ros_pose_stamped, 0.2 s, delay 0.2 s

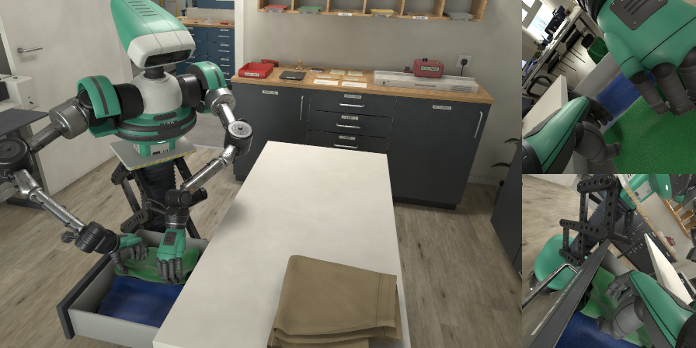R 385 -283 729, 4 15 -99, -60 79 9, 41, tips 15 18 124, 21 75 125, 4 75 125, -13 75 121, -27 77 109. L 495 -196 728, 1 15 -99, -59 80 11, 41, tips 15 -19 124, 21 -75 126, 4 -74 125, -13 -74 122, -28 -77 109. Base. Camera 1323 -544 1520, -68 56 -47, 62 78 2
right_pose: {position: {x: 0.3849, y: -0.2831, z: 0.7292}, orientation: {x: -0.317, y: 0.945, z: 0.063, w: 0.043}}
right_gripper: {position: 0.0413}
right_thumb: {thumb_x: 0.0151, thumb_y: 0.0184, thumb_z: 0.1241}
right_index: {index_x: 0.0214, index_y: 0.0748, index_z: 0.1255}
right_middle: {middle_x: 0.0044, middle_y: 0.0747, middle_z: 0.1250}
right_ring: {ring_x: -0.0127, ring_y: 0.0745, ring_z: 0.1212}
right_little: {little_x: -0.0272, little_y: 0.0767, little_z: 0.1089}
left_pose: {position: {x: 0.4949, y: -0.1963, z: 0.7281}, orientation: {x: -0.312, y: 0.947, z: 0.069, w: 0.029}}
left_gripper: {position: 0.0411}
left_thumb: {thumb_x: 0.0150, thumb_y: -0.0188, thumb_z: 0.1244}
left_index: {index_x: 0.0210, index_y: -0.0752, index_z: 0.1257}
left_middle: {middle_x: 0.0040, middle_y: -0.0745, middle_z: 0.1255}
left_ring: {ring_x: -0.0126, ring_y: -0.0743, ring_z: 0.1219}
left_little: {little_x: -0.0275, little_y: -0.0766, little_z: 0.1088}
base: {forward: 0.0000, left: 0.0000, turn_left: 0.000}

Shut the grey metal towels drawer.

right_pose: {position: {x: 0.3884, y: -0.2866, z: 0.7304}, orientation: {x: -0.317, y: 0.945, z: 0.058, w: 0.047}}
right_gripper: {position: 0.0403}
right_thumb: {thumb_x: 0.0149, thumb_y: 0.0188, thumb_z: 0.1241}
right_index: {index_x: 0.0214, index_y: 0.0745, index_z: 0.1255}
right_middle: {middle_x: 0.0045, middle_y: 0.0747, middle_z: 0.1249}
right_ring: {ring_x: -0.0126, ring_y: 0.0745, ring_z: 0.1218}
right_little: {little_x: -0.0271, little_y: 0.0771, little_z: 0.1088}
left_pose: {position: {x: 0.4977, y: -0.2006, z: 0.7295}, orientation: {x: -0.312, y: 0.947, z: 0.065, w: 0.029}}
left_gripper: {position: 0.0410}
left_thumb: {thumb_x: 0.0153, thumb_y: -0.0190, thumb_z: 0.1245}
left_index: {index_x: 0.0211, index_y: -0.0750, index_z: 0.1258}
left_middle: {middle_x: 0.0040, middle_y: -0.0752, middle_z: 0.1255}
left_ring: {ring_x: -0.0124, ring_y: -0.0741, ring_z: 0.1217}
left_little: {little_x: -0.0278, little_y: -0.0763, little_z: 0.1090}
